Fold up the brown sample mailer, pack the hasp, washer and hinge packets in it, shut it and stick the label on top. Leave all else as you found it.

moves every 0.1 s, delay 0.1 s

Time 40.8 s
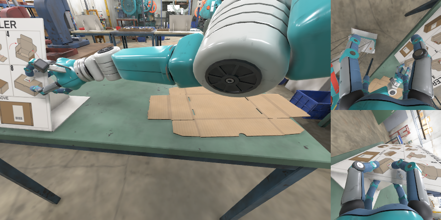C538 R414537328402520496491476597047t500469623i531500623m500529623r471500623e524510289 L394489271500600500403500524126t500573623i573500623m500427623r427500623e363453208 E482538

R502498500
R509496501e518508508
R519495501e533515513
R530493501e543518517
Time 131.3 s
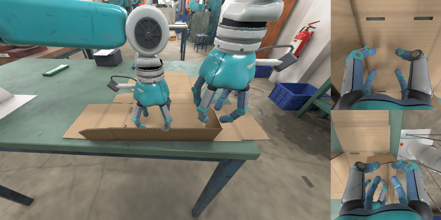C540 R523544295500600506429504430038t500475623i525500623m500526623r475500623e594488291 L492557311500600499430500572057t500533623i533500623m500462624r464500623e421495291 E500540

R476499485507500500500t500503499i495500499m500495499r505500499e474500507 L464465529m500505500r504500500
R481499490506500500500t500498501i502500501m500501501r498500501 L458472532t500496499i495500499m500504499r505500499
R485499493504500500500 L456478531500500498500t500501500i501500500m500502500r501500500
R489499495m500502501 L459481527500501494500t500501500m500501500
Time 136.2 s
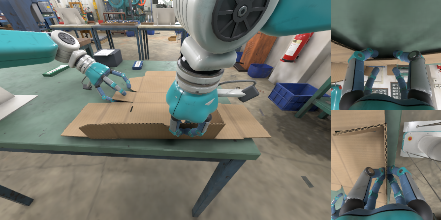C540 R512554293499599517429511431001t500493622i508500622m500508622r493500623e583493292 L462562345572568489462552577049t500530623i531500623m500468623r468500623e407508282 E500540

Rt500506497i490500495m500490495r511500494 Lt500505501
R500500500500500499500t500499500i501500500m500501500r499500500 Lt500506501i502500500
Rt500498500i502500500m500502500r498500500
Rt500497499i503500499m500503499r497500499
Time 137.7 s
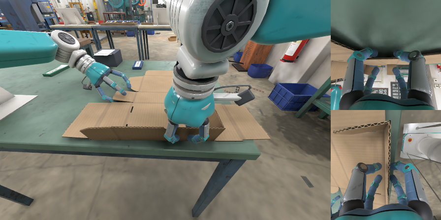C540 R512555293500599517429512431029t500479623i521500623m500521623r478500623e582494292 L462562345572568489462552577050t500531623i532500623m500468623r468500623e407508282 E500540

hold
Lt500508502i501500501
R500498499
hold
L500501499
Li501500500
Lt500508501
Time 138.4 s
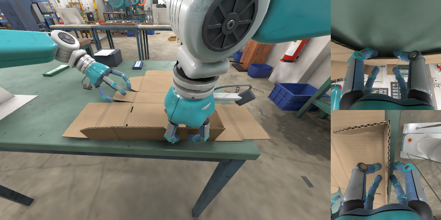C540 R512555293500599517429512431029t500479623i521500623m500521623r478500623e582494292 L462562345572568489462552577050t500532623i532500624m500468623r468500623e407508281 E500540

Rt500496500i504500500m500504500r496500500
R500494499
R500488498t500496500i504500500m500504500r496500500
R500476496t500490500i511500500m500511500r489500500
R501467497499500500500t500482500i518500500m500518500r482500500
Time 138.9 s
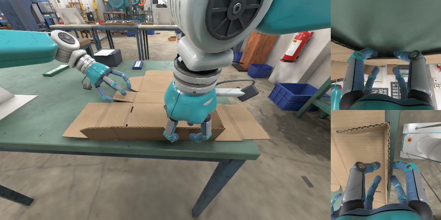C540 R512550292500599517429512431039t500473623i526500623m500526623r474500623e582491293 L462562345572568489462552577050t500532623i532500623m500468623r468500623e407508281 E500540

R503474509495500500500t500479500i522500500m500522500r479500500 Li500500499
R506489525491500500500
R509497539489500500500
R510500547489500500500i504500500
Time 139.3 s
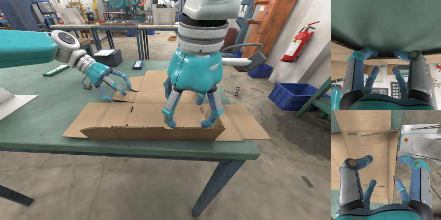C540 R514543301500600506429504430080t500453623i546500623m500546623r454500623e585486294 L462562345572568489462552577050t500532623i532500623m500468623r468500623e407508281 E500540

R507510550493500500500 Li500500501
R504522548
R502533540 Lt500507502
R501538531
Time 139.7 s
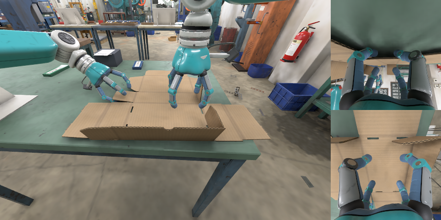C540 R516551321500600499429499430082t500452623i548500623m500548623r453500623e581489293 L462562345572568489462552577050t500532623i532500623m500468623r468500623e407508281 E500540

R500535517
R499528505
R499523499
R500519499
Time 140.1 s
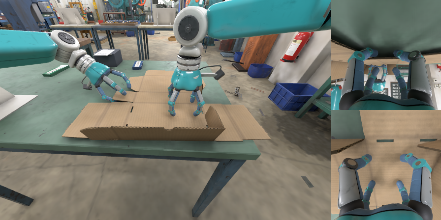C540 R516564326500600499429499430082t500452623i548500623m500548623r453500623e577496292 L462562345572568490462552577050t500532623i532500624m500468623r468500623e407508281 E500540

R500511499 Lt500507501
Lt500506501
R500511498500500499500r499500501 Lt500505501
Rm500500501 Lt500505501
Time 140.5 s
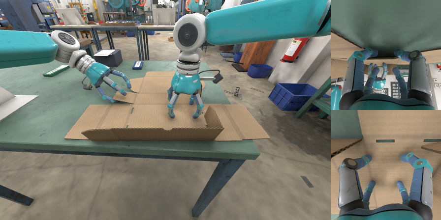C540 R515565327499600500429499430082t500452623i549500622m500548623r453500622e577496292 L462562345572568490462551577051t500533623i532500624m500468623r468500623e407508282 E500540

R501510499i498500501r498500501 Lt500503501i496500500m500504500r504500500
R503510500 L500499499500500501500t500496499i493500498m500506499r506500499
R504509501500499499500 L501497498500500503500t500487496i481500493m500518494r518500494
R504509502 L503493498500500506500t500476490i470500485m500529485r529500486e491493501
Ri497500502m500499501 L507488499501498508500t500478490i472500485m500528485r527500485e489489502
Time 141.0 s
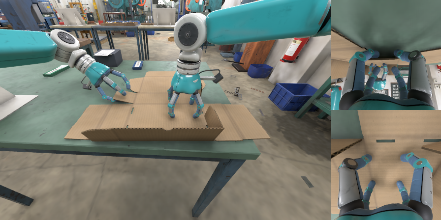C540 R516565327499600499430499429082t500453623i549500622m500548623r454500623e577496292 L463561344570571490461550577034t500526622i522500621m500478621r478500620e405507282 E500540

Rr497500502 L512483501501494510500t500487495i482500492m500516493r515500493
L516481501501491512500t500500503i498500502m500500503r498500504
Rr496500501 L517483501501492511500t500506505i503500504m500494505r492500506
L516487502501494509500t500507504i504500503m500493504r492500505
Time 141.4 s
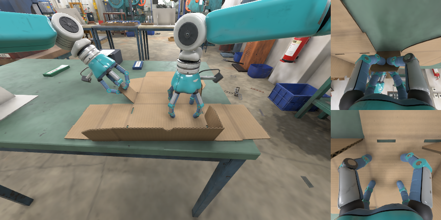C540 R516564327499600499430499429082t500452623i549500623m500548624r454500623e577496292 L468555344558581497446541574008t500512618i511500618m500491617r491500616e402502283 E500540

Ri496500501r495500501 L517491502500496509500t500507503i505500502m500493503r492500504
L519496501500497510500t500511503i517500504m500485504r485500504
Rm500498500r494500501 L525500501500498511500i519500504
Ri495500501 L530504501499500512500i518500504
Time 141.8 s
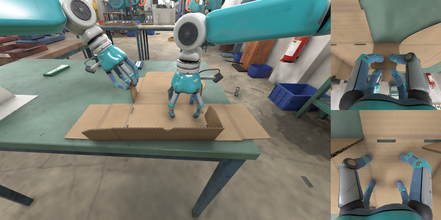C540 R516564327499600499430499429082t500452623i549500623m500548624r454500623e577496292 L475552344546589501437532571030t500523622i521500622m500480621r480500621e408497287 E500540

L530508501499500512500i512500501r495500501
Rr493500501 L526512501500500510500i505500501
L518515501501500507500i497500499
R504510501m500498499 L512515501500500504500i493500499
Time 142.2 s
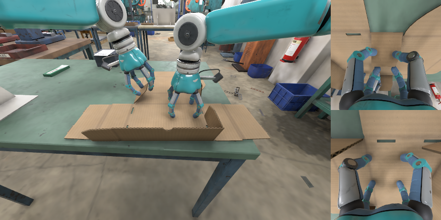C540 R516565327499600499430499429082t500452623i549500623m500548623r454500623e577496292 L487557344531595500433522571041t500528623i535500624m500473623r473500623e422496291 E500540

L508512501500500502500
Ri495500500r492500500 L506509501500500502500i493500499
Rm500501500
hold
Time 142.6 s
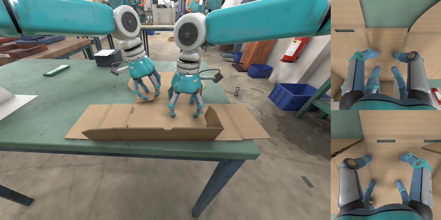C540 R516565327499600499430499429080t500452623i548500623m500546623r453500623e577496292 L490562344527596500432519570041t500528623i528500623m500473623r472500623e427497291 E500540

Ri495500501 Li499500500
Li501500500
Rm500502500r492500501 Lt500501500
Ri494500502m500502501
Rm500503501
